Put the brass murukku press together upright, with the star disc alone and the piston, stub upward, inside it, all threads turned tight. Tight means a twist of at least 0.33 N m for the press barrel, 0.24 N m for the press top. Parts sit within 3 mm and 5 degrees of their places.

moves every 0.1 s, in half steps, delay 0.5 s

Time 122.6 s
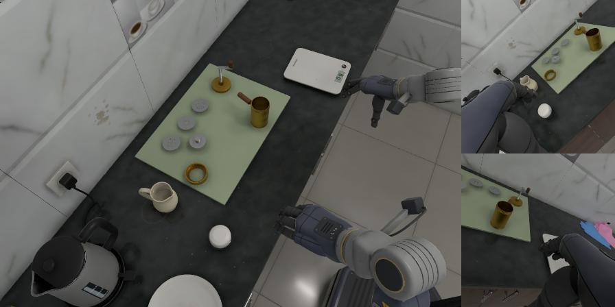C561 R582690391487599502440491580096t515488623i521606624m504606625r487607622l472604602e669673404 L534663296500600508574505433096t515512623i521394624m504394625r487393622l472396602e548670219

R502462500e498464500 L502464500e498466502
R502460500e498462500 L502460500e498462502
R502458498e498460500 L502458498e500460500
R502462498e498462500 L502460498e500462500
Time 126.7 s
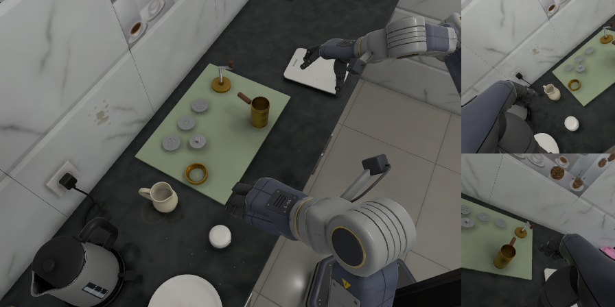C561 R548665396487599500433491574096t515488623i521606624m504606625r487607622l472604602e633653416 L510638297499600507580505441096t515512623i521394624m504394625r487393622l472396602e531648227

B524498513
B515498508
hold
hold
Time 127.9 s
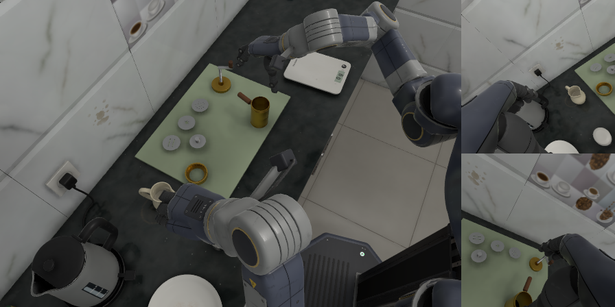C561 R510664398487599499425491566096t515488623i521606624m504606625r487607622l472604602e587653429 L483638295498600507586505450096t515512623i521394624m504394625r487393622l472396602e509648228

hold
Li499500500m500507500r500502500
Li497500500m500533494r500520501l501508504
Li495500500m501555473r501551487l503537506
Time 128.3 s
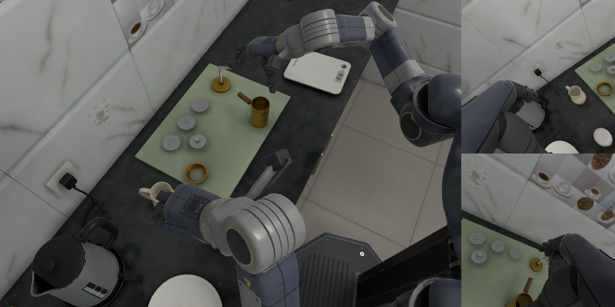C561 R509665398487599499425491566096t515488623i521606624m504606625r487607622l472604602e587653429 L482638296498600507586505450096t515512623i521394624m504394625r487393622l472396602e509648228

Lm502549457r502561457l507560486
Li497500500m501525462r502539448l506551460
Lr502513465l507523456
Lm501502493r501500486l501504476
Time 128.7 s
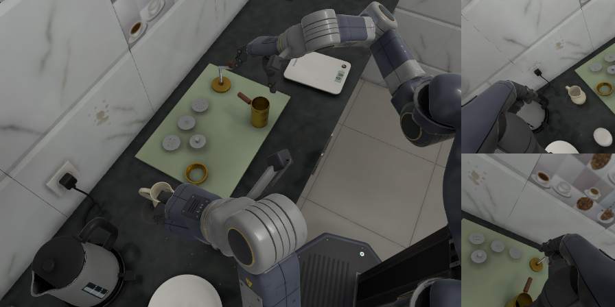C561 R509665398487599499425491566096t515488623i521606624m504606625r487607622l472604602e587653429 L482638295498600507586505450096t515512623i520394624m504400625r487395622l472396602e509648228

Lm501500495r500500495l500500492
Ll500500498
Ri499500500m500493500r500499500 Ll500500498
Ri497500500m500467494r500480501l501492504 Ll500500498
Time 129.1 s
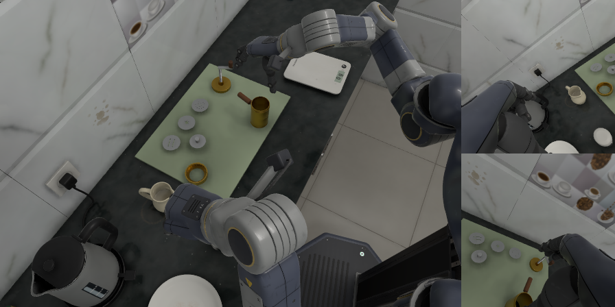C561 R509665398487599499425491566096t515488623i521606624m504606625r487607622l472604602e587653429 L482638295498600507586505450072t515512623i515395624m506456581r490460574l480461578e509648228

Ri495500500m501445473r501448487l503463506
Rm502451457r502439457l507440486 Ll500500499
Ri497500500m501475462r502461448l506449460 Ll500499499
Rr502489463l507477456
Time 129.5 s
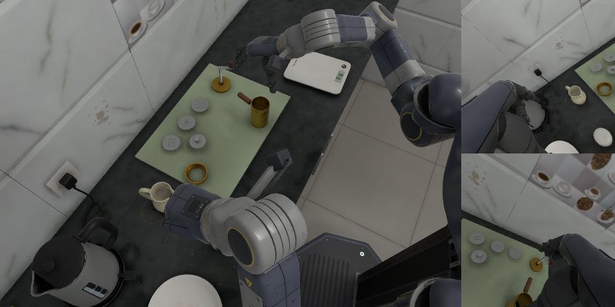C561 R509665398487599499425491566096t515488623i521606624m504606625r487607622l472604602e587653429 L482638295498600507586505450072t515512623i515395624m507456575r490460567l479462563e509648228

Rm501498493r501499489l501496476
Rm501500495r500500498l500500492
R500500500t500504501i500492501r500500497l500501495 L502502500t500496501i500505501
R487508505495498503500t500512501i500484501m500500498 L496510509502498500500t500495501e503500493
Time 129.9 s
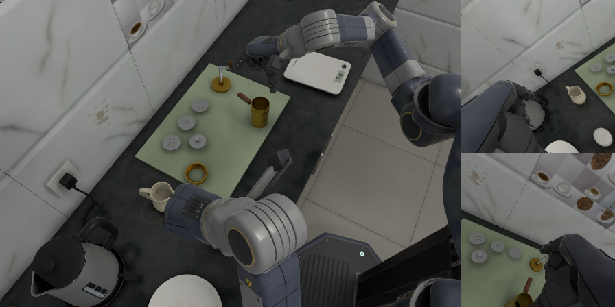C561 R509665398487599499425491566073t515488623i516604624m505546590r489543592l475549598e587653429 L482638295498600507586505450072t515512623i515395624m507456574r490460566l479462561e509648228

R470518513486494509500t500513501i500486501 L486524522505496497500i500503501e505500487
R447532526466486522500t500512500i500494500 L473544537514488491500e505512485
R426546537446478535500t500504500i500494500 L462564552526482486500t500499500e499540494
R417554543432474542500t500512501i501486500m500500497r500500498l500500498 L456574559535474484500e493566506
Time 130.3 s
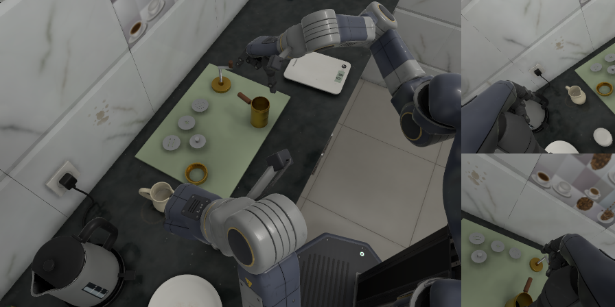C561 R509665398487599499425491566071t515488623i515605624m506544575r490540569l479538563e587653429 L482638295498600507586505450072t515512623i515395624m507456574r490460566l479461560e509648228

R416556544422474546500t500502500i500501500m500500499r499500500l500499500 L456578561543468482500e495592515
R415556542423478542500m500500501r500500501l500500501 L457580557550466485500e501614524
R418554537434482533500l500500501 L459580554553464488500
R436544525454488523500i500502500 L459580554553460490500
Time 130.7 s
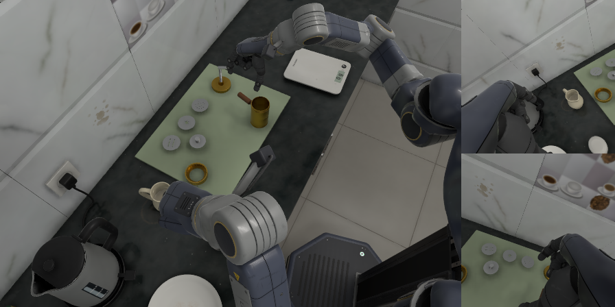C561 R500670402477595479421494561048t515503624i515589625m506543575r490540566l479539560e589663429 L478646302503599515590504456065t515507624i515399625m507456574r490460566l479461560e510648226

R458528514476494512500 L461578556554460494500
R480512504491498504500 L464580557553464498500
R498500498497500503500 L464580559549466501500
L464578559542470505500e550588548
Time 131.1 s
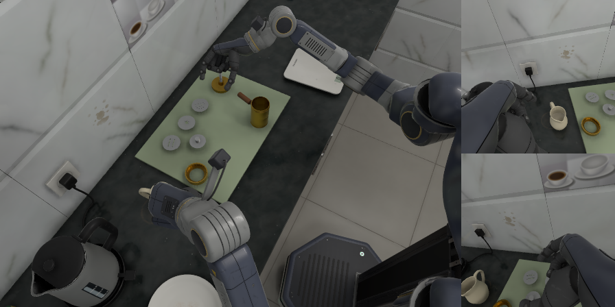C561 R480681410462559429412500547044t515506625i515588625m506543574r490540566l479539560e590691420 L467663317507587548598503480064t515507624i515400625m507456574r490460566l479461560e509667229

R502498500 L466574557534476505500e542566548
L475558543521484503500e528542541
L483536526511490504500e516522527
L492516510
